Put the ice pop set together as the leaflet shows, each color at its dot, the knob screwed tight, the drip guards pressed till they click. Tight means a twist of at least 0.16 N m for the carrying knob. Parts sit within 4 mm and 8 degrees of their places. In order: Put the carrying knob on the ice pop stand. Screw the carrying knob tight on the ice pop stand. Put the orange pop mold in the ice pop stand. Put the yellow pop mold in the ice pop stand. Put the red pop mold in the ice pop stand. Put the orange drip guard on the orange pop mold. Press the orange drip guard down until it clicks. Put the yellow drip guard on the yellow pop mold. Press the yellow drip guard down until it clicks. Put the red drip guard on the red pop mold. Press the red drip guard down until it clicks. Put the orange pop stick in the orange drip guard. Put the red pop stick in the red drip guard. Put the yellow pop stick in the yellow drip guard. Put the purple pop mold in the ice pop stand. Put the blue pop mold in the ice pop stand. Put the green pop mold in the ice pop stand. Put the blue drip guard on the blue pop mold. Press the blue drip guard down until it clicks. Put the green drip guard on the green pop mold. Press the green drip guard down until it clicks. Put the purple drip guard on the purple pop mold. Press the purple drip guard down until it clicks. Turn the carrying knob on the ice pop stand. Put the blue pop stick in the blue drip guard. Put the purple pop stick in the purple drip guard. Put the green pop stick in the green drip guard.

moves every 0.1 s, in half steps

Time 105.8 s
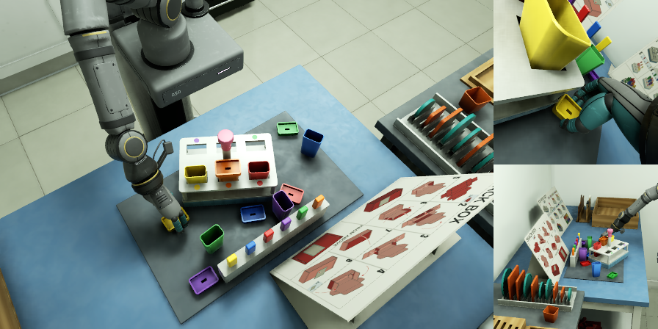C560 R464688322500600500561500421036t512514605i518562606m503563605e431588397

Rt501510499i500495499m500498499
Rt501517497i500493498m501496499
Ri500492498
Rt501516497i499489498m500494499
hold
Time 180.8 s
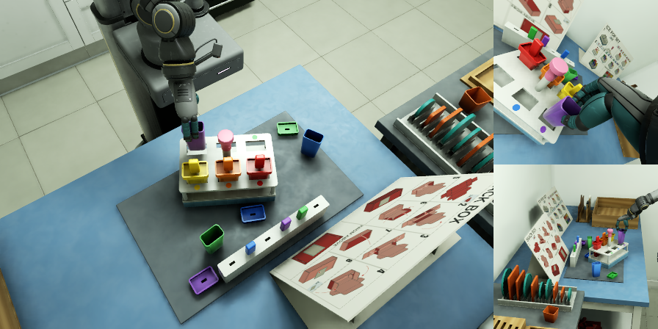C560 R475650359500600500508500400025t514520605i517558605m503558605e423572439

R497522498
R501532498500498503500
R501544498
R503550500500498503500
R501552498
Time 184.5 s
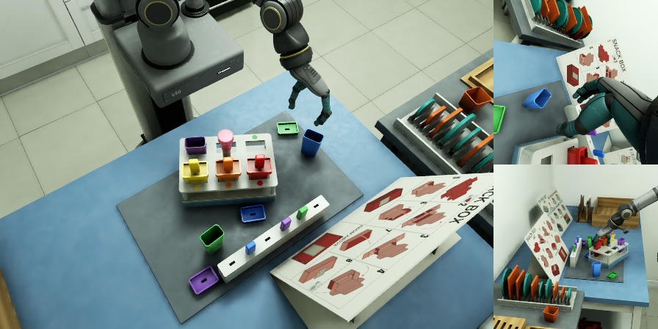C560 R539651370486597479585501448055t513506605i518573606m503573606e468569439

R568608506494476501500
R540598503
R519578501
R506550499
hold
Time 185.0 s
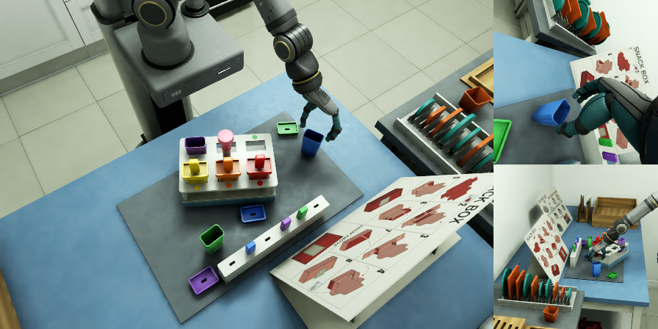C560 R546667371487596477589500454055t513506605i518573606m503573606e481575436

hold
hold
hold
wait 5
R498504499
R498512499
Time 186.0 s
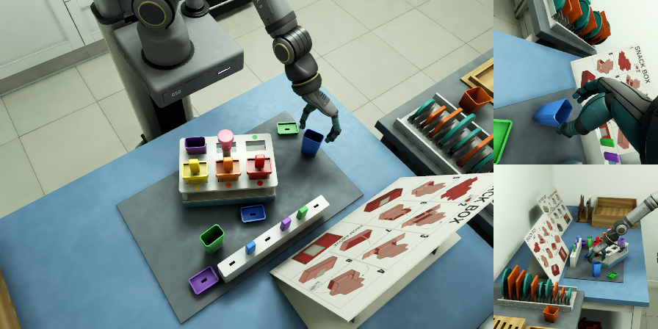C560 R546668371488597477589500454055t513506605i518573606m503573606e481576435

R497522498
R497528498
R498526499
R498522499
R498516499
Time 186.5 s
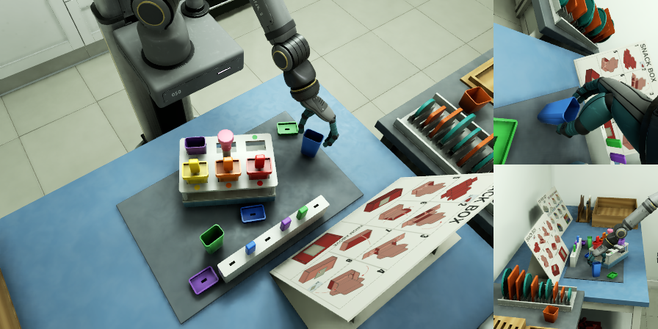C560 R546673371488597477589500454055t513506605i518573606m503573606e483577433

R498510499
hold
hold
hold
Rt500504500i500496500m500495500
R498500499
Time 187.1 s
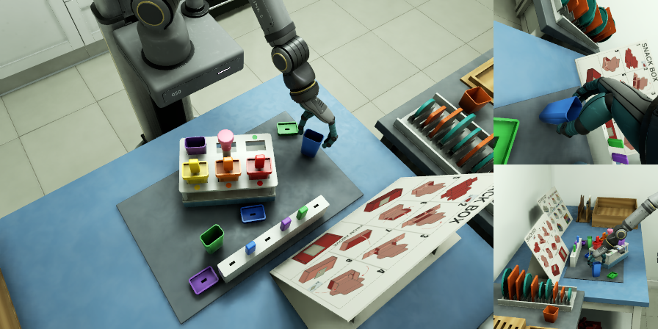C560 R546674371488597477589500454052t513507605i518572606m503571606e484578433

Ri500496500m500495500
Rt499503500i500496500m500494500
Rt499504500i500496500m500494500
Ri500495500m500497500
Rt500499500i500495500m500500499
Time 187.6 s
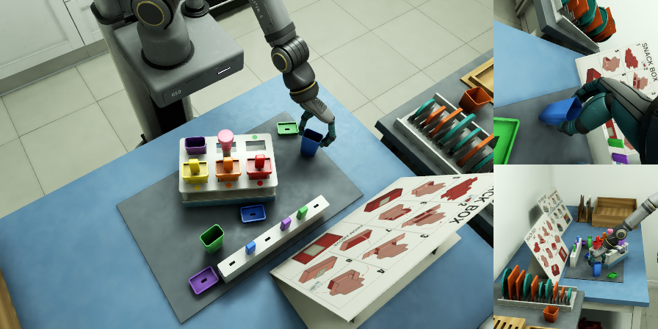C560 R546674371488597477589500454044t513509605i517566606m503566606e483578433

Rt500500499i500499500m500498499
Rt500505499i500497499m500496499
Rt501512499i500495499m500495499
Rt501514499i500493499
Rm501495499
Rt501514499i500492499m501494499
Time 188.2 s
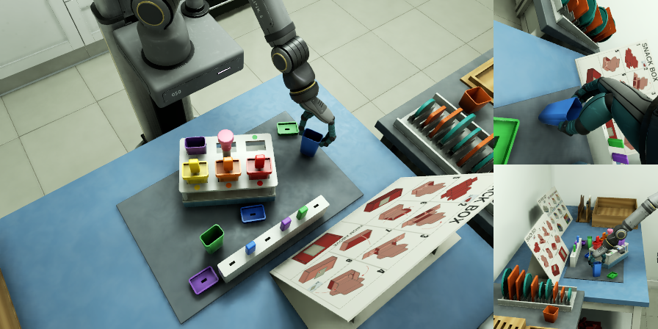C560 R546674371488597477589500454043t513510604i518565605m503565605e483578433

hold
hold
R498476499
R492452497500496500500
R476418495500488500500
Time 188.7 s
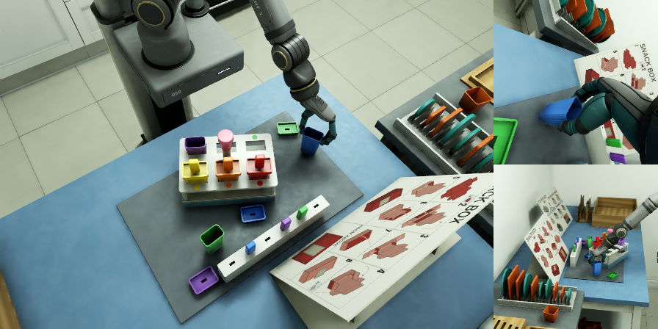C560 R546672371488597477589500454042t513510605i518565605m504565605e482576434

R456398489500480500500
R429392485500472500500
R405396480500468500500
R385410477500464500500
R371422476500462500500
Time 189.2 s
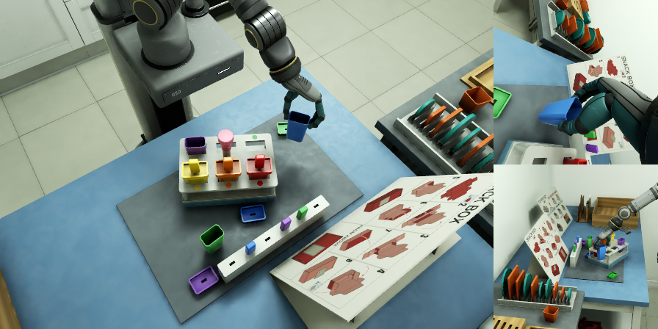C560 R532651368492597475596500470042t513510605i518565605m504565605e460568433

R365436474500462500500
R360446474500462500500
R361462472500462500500
R363480473503464500500
R383510476503470500500
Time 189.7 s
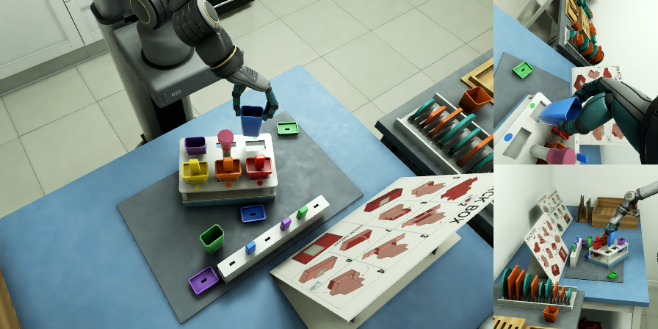C560 R507642364498596473600500494042t513510605i518565605m504565605e446567438

R409536482502476501500
R442552487500484500500
R468550493500490500500
R485536496
hold
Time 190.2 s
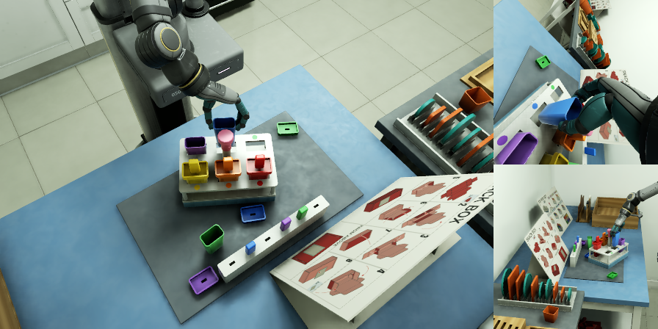C560 R493649361502597474600500508042t513510605i518565605m504565605e449567435

hold
hold
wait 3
R501502498
hold
hold
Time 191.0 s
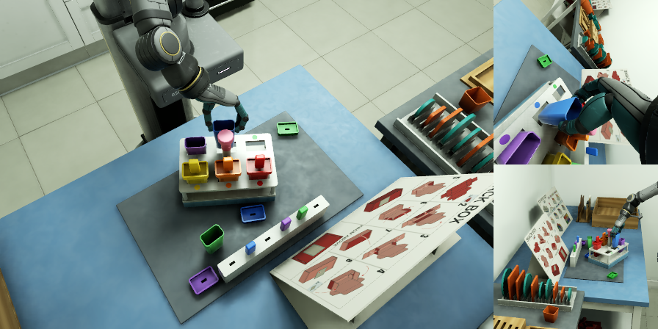C560 R492650361502597474600500508042t513510605i518565605m504565605e449567434

hold
hold
R501510498
R503522500
R503536500
R500546500500498500500
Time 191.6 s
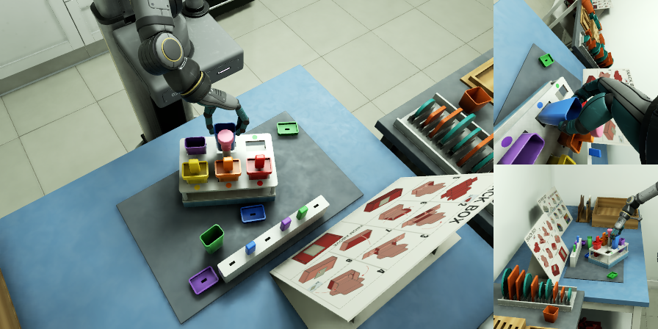C560 R493654361502597474600500508042t513510605i518565605m504565605e451567433

R500550500
R498552499
R500544500
R498536499e525506483
R501522498e520504490
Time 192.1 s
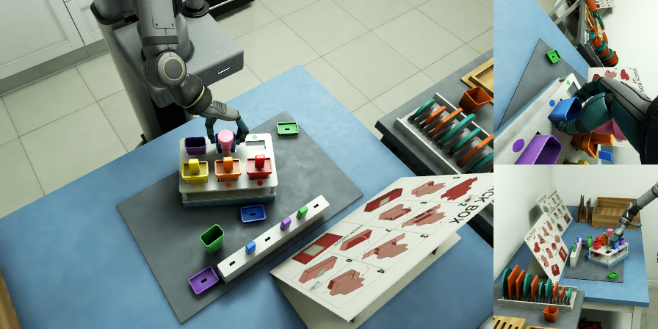C560 R493663361503597474600500509042t513510605i518565605m504565605e455568428

R501514498t500510499i500494499m500495499
Rt500503500i500498500m500498500
R498504499t500499500i500501500m500501500
Rt500499500i500502500m500502500
Rt500499500i500502500m500502500
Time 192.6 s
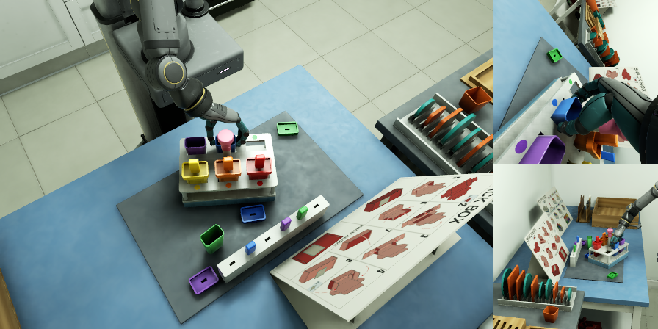C560 R493664361503597474600500509046t513508605i518567605m504567606e457569427

Rt500498500i500503500m500503500
Rt500496500i500505500m500505500
Rt500497500
Rt500499500
Rt500501500
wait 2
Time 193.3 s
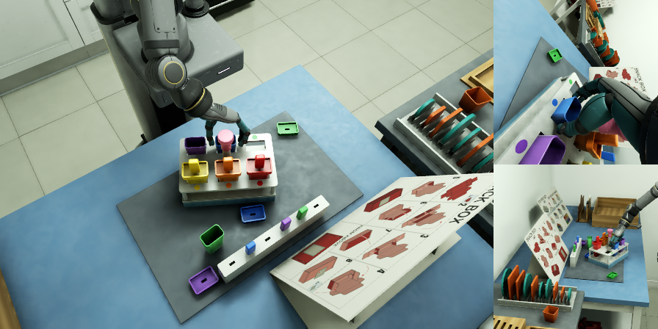C560 R493664361503597474600500509053t513506605i518572605m504572606e457569427

R500476500
R501448498
R500410493
R499384484
R495374466
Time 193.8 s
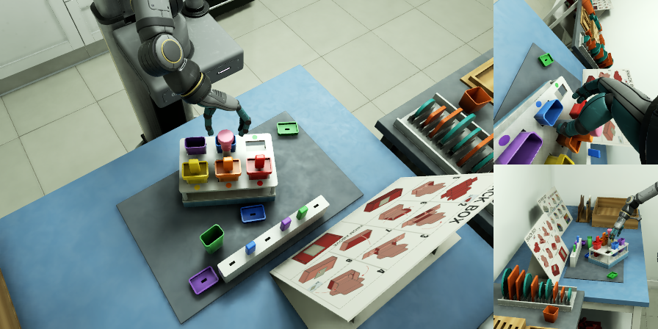C560 R493650360503596474600500509053t513506605i518572605m504572606e451567432

R492380447t500502500i500497500m500497500
R489416420502506501500t500504500i500495500m500495500
R489456400504516501500m500495500
R489500390509534502500t500504500i500495500m500495500
R491530391513550500500t500504500m500496500
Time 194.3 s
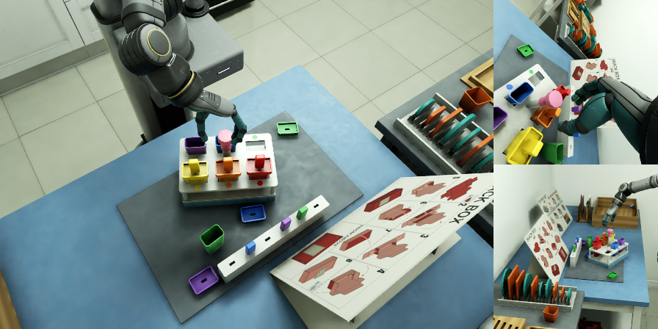C560 R491638343499597477600500498043t513510605i518566605m504566606e456569427

R490548396516562499500t500504500
R489560400516568495500t500501500
R490564403516570495500t500505499i500496499m500498499
R489568404516572492500t500501500i500499500m500499500e552552434
R489568404516572492500t500506499i500496499m500498499e549556434
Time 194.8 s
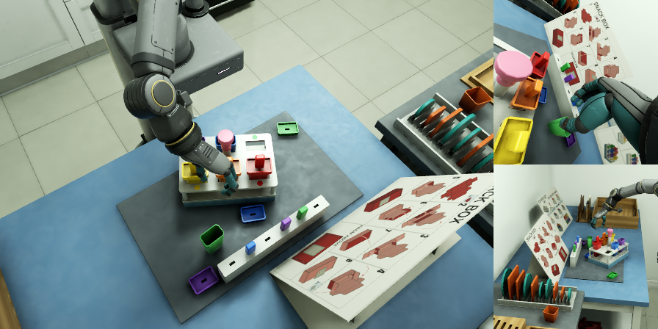C560 R489649326495599490591501458036t513515604i518563605m504563605e468577413

R487568406516572489500t499500500i500502500m500501500e543562435
R490572413513564490500
R488574422508554489500
R493570442505536494500
R495560464
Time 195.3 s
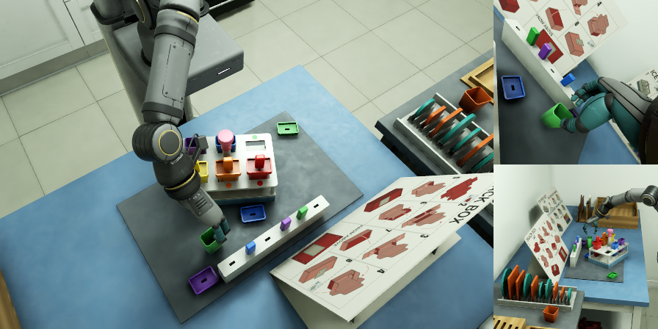C560 R487664309499600501566501425037t513515604i518564605m504564605e474589400

R497540483
R498520493498504499500
hold
hold
hold
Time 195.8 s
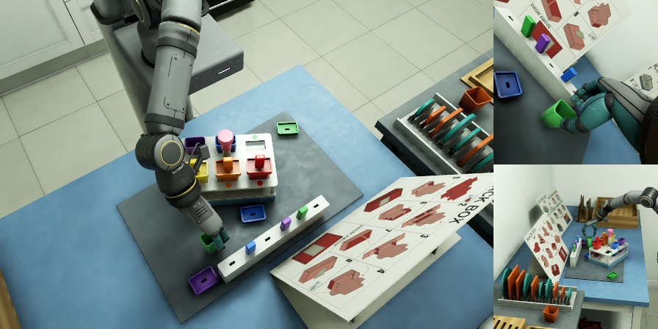C560 R487668307500600500564500423037t513515604i518564605m504564605e475592398

R498510499
R498520499
R498528499
R500528500
R500522500
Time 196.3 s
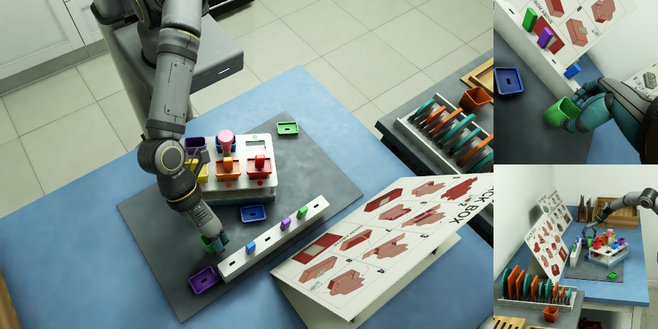C560 R487672307500600500564500423037t513515604i518564605m504564605e475593396

R500514500
hold
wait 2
Rt500503500i500498500m500498500
Rt500505500i500496500m500495500
hold
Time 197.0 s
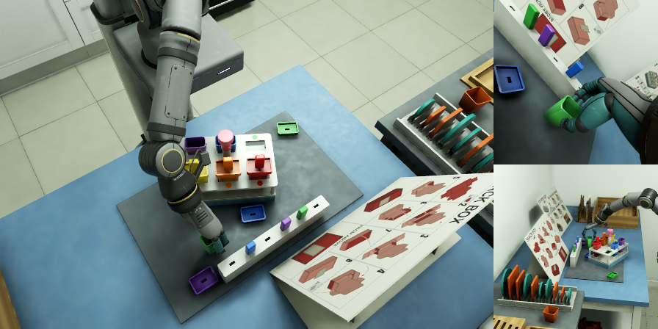C560 R487673307500600500564500423035t513516604i518564605m504563605e475593396

Rt500504500i500496500m500495500
R500500500t500504500i500497500m500495500
Rt500499500i500497500m499500500
Ri500497501m500501500
Rt500503499i499500500m500499499
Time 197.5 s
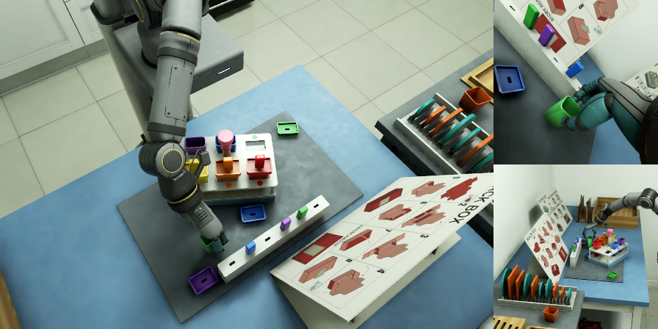C560 R487673307500600500564500423028t513518605i518559605m503559605e475593396

Rt501509498i500498499m500497499
Rt501514497i500495498m500495499
Ri500494498
Ri500493499m500495499
hold
hold
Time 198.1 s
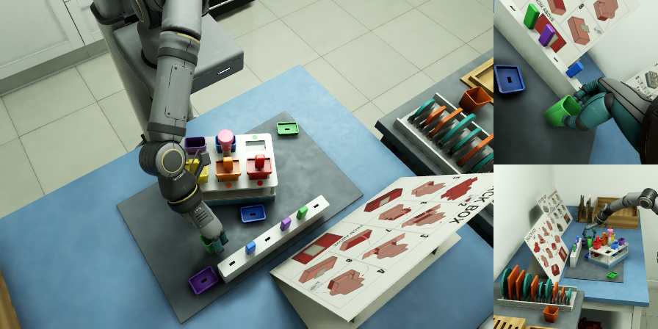C560 R487673307500600500564500423025t513521604i518559605m503558605e475593396

R502474501
R502444507500502500500
R509406522500508500500e510456547
R517382540500516500500
R526370562500522500500
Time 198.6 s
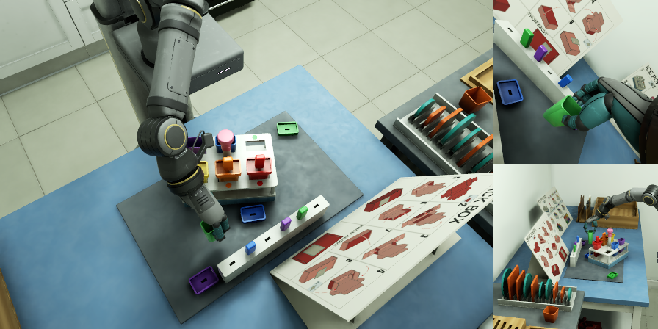C560 R489659311500600500560500420025t513521604i518559605m503558605e476588402

R535370581500528500500
R540376597500530500500
R543382604501530498500e484438633
R543392607501530498500
R543398604501528498500
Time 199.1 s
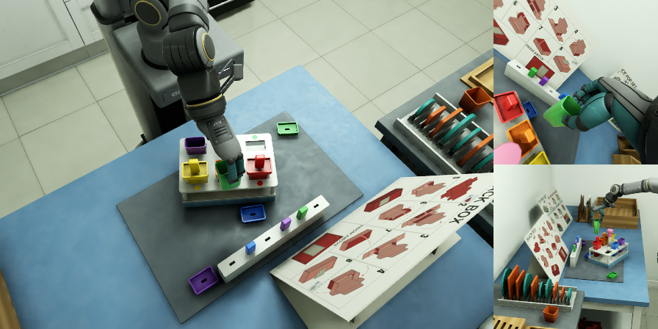C560 R497635330500600499543499410025t513521604i518559605m503558605e474574427

R544412602502528501500
R544424602502526501500
R544442605502526501500
R543472607500524500500
R541514600500524500500
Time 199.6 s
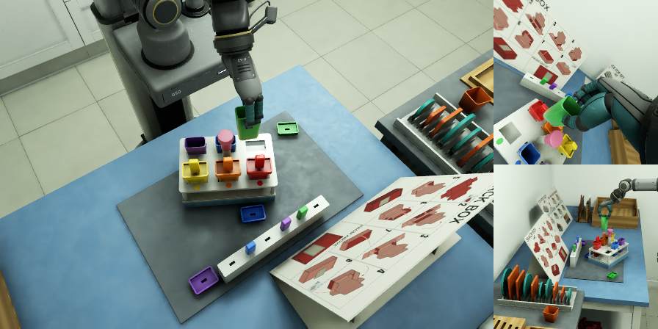C560 R506623351500600500526500403025t513521604i518559605m503558605e474572449

R535566583500526500500
R525604561500526500500
R514620538500524500500
R507614520500518500500
R501594508500512500500
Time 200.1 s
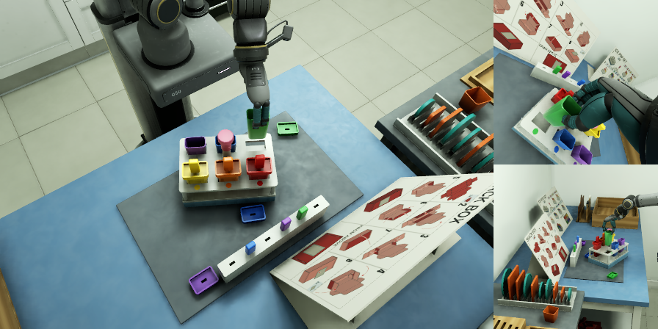C560 R510643362500600500510500401025t513521604i518559605m503558605e483580461

R500568503t500510498
hold
R498518499
hold
hold
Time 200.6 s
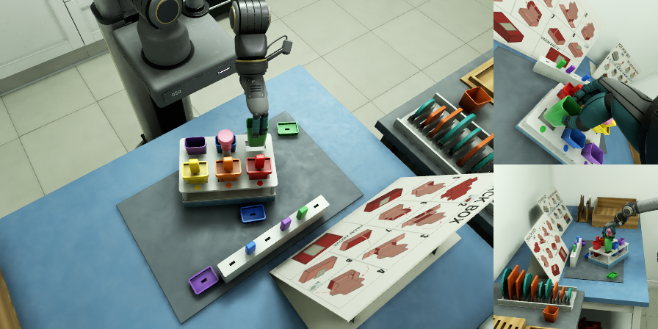C560 R510650362500600500509500400025t513521604i518558605m503558605e485581460

hold
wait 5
R497510498
R497524498
R497538498
R500548497
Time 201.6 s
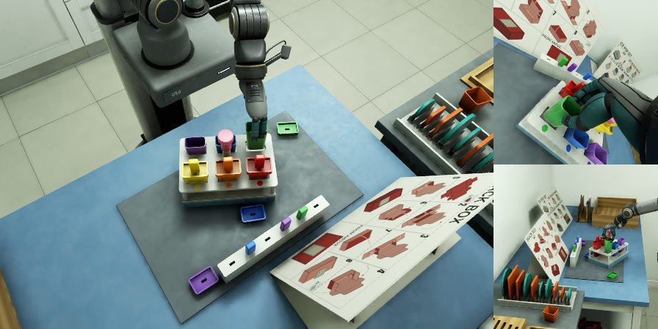C560 R510654362500600500509500400025t513521604i518558605m503558605e485581459

R500552497
R500550497
R498544499
R500534500
R498524499
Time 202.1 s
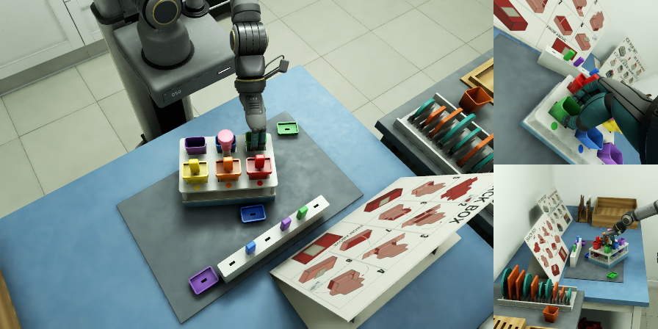C560 R510663362500600500509500400025t513521604i518558605m503558605e487581456

R498514499t500508499i499495499m500496499
Rt500503500i500498500m500499500
Rt500499500i500501500m500501500
Ri500502500m500502500
Rt500498500i500502500m500502500
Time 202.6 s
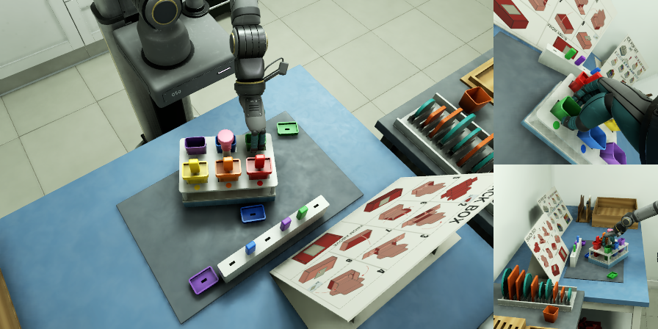C560 R510664362500600500509500400028t512519605i518560605m503560605e488581455

R501500498t500498500i500503500m500503500
Rt500497500i500503500m500503500
Ri500502500
hold
R498500499
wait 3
R500474497
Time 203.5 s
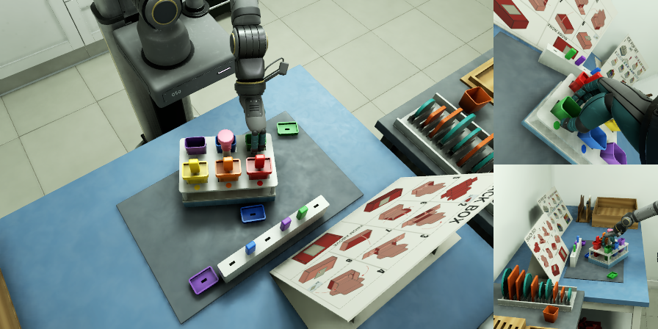C560 R510664362500600500509500400034t512516605i518563605m503563605e488581455

R499448494
R499414484
R499398472502502501500t500498500i500502500m500502500
R498404456502512501500t500492500i500508500m500508500
R496424445500528500500t500487500i500513500m500513500
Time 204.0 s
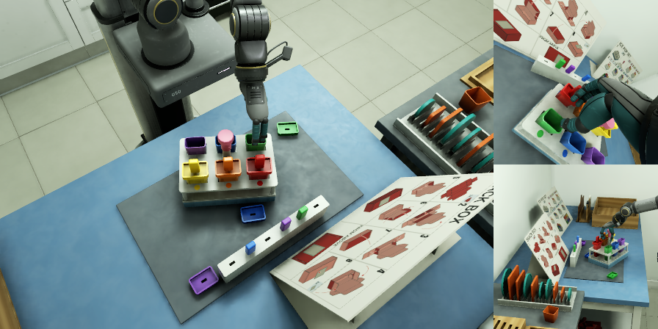C560 R510649358500600500507500400038t512514605i518565605m503565606e486581457

R496448442499546502500t500487500i500513500m500513500
R497468443499562502500
R497482443500570500500
R497492443500574500500
R497498443500574500500
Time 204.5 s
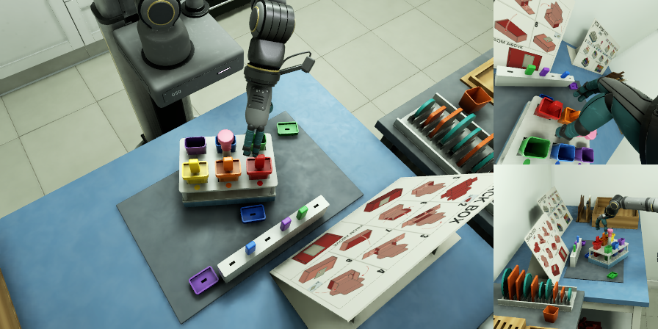C560 R510642347500600500468500405064t512501605i518578605m503578606e500592449

R497502443500576500500
R497510443500576500500
R496518445498576499500
R495526449498574499500
R495532454498574499500
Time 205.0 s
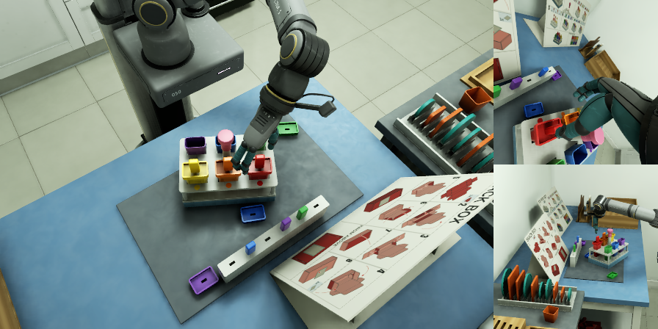C560 R510644336500600500425500434064t512501605i518578605m503578606e507605431

R495538459500574500500
R497546463500574500500
R498560466500564500500
R498576466500552500500
R497602468500532500500
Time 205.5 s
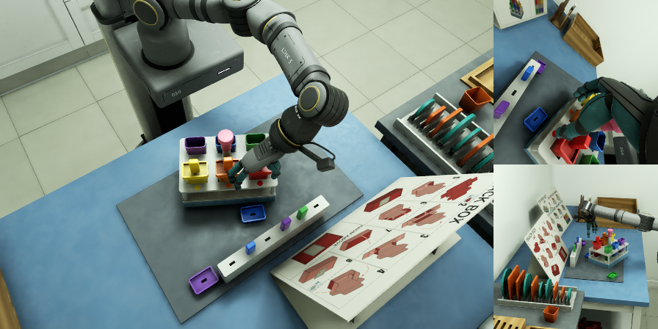C560 R509654329499600500403499476064t512501605i518578605m503578606e503616409

R497624470
R498630479
R498622486e498560489
R499598492e500552497
R498574496
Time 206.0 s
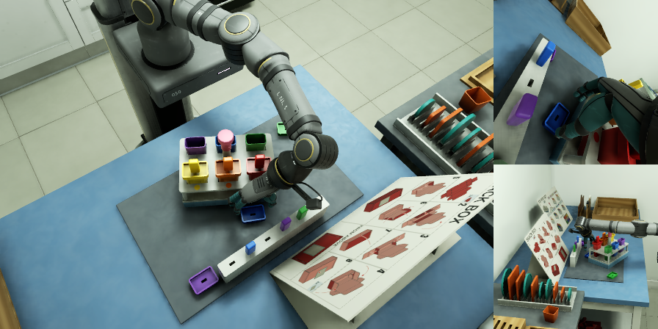C560 R509678325499600500401499483064t512501605i518578605m503578606e501628402

R498544499
hold
hold
hold
hold
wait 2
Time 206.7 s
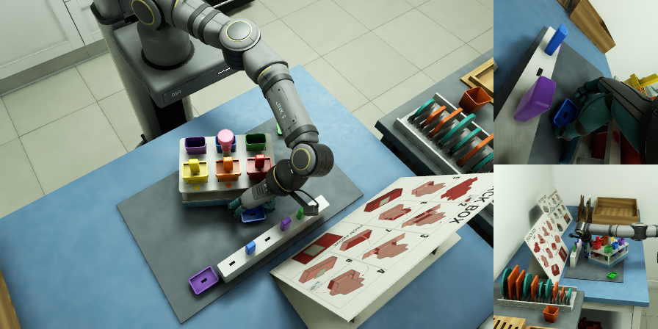C560 R509683324499600500401500483064t512501605i518578605m503578606e501631402

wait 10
R499500502
Re456408462
Re446402455
Re441404452
Rt501501500
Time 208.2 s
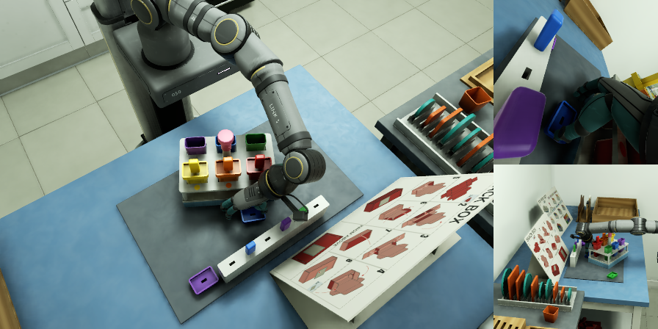C560 R504686325498600504401498488069t513497604i518578605m503578606e497624398

R536480495t500505501e464454478
hold
R508492499497498498500t500501500
R501498498
hold
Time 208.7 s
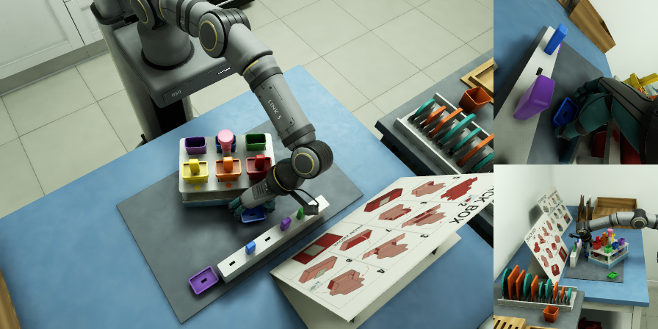C560 R509683325500600500401500483064t513501605i518578605m503578606e492618395

hold
R498506499
R497514500
R497520500500498500500
R497522500
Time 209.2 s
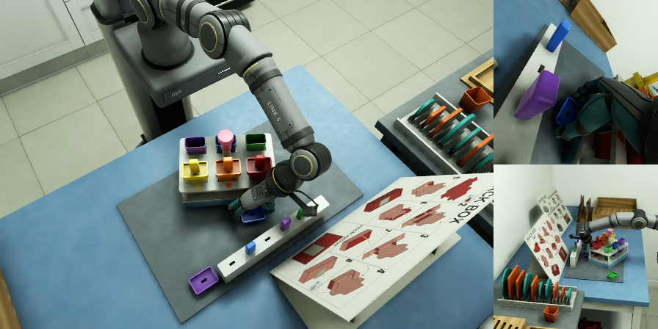C560 R509686325500600500401500483064t513501604i518578605m503578606e492618395

R498518499
R498512499
R498506499
hold
hold
Rt500505500i500495500m500495500
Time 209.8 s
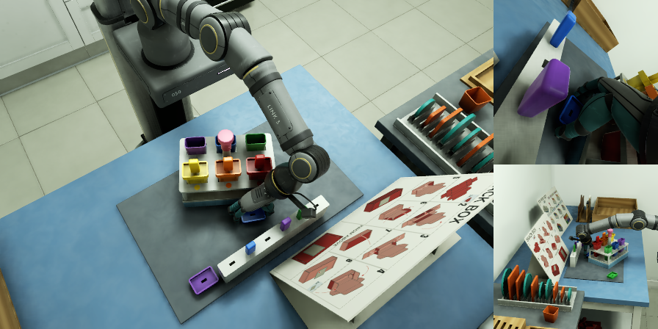C560 R509688324500600500402500482064t513501604i518578605m503578606e492619395

hold
Rt500505500
Rt500505500i500495500m500495500
Rt500505500i500495500m500495500
Rt499500500i499500500m500498500
Rt500506500i500498500
Rt500512500i500494500m500498499
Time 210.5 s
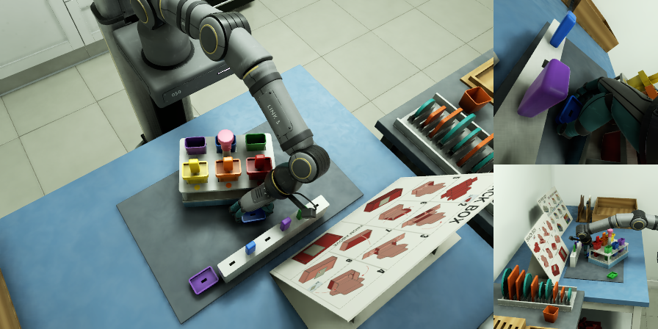C560 R509688324500600500402500482054t513505604i518572605m503572606e492619395

Rt501517499i500490500m500496499
Rm500495499
Ri500490499m500494499
hold
hold
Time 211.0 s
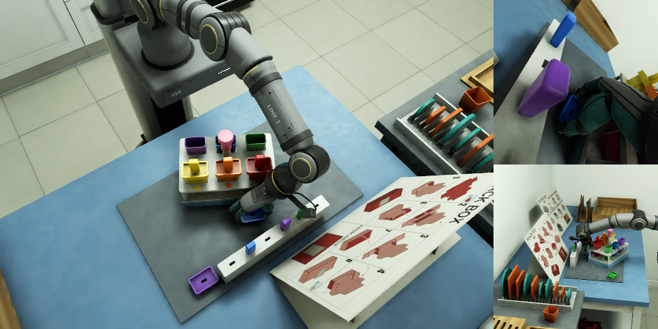C560 R509688324500600500402500482051t513508605i518571605m503572605e492619395

R500474500
R500446500
R498404499498502499500
R497376500497502498500
R496354505496504495500
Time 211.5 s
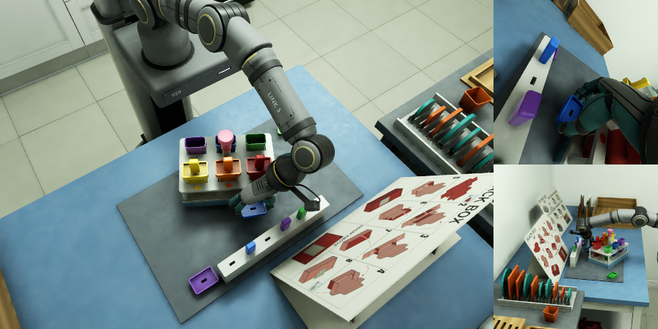C560 R509676324500600499401500483051t513508605i518571605m503572605e492613396

R494346515496504495500
R489346532496504495500
R481354553495504496500
R472372581494504495500
R464392605494504495500
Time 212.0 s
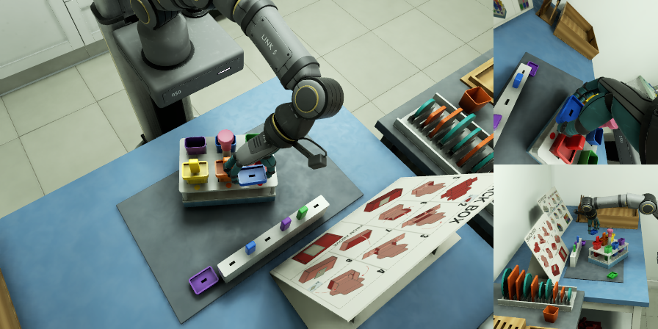C560 R507646331504600495401503485051t513508605i518571605m503572605e487594406

R457412625494504495500
R453426637495504496500
R452436639495504496500
R453444637495504496500
R457456622
